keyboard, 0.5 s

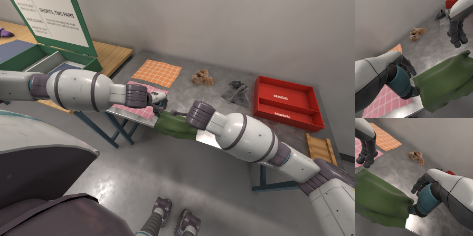R 96 577 355, -1 100 0, 35 0 94, 40, tips 21 28 153, 30 88 155, 6 88 154. L -93 578 420, 0 100 -1, -36 -1 -93, 41, tips 21 -28 153, 30 -89 155, 6 -89 154. Base. Head 24 57. Camera 670, 0 84 54, 100 0 0

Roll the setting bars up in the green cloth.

R> a18 f11 w6 i5 q4 l2 z39 thumb 0 -18 0 index 0 18 0 middle 0 17 0 L> d14 f11 s3 i5 e3 l2 z40 thumb 0 17 0 index 0 -18 0 middle 0 -17 0
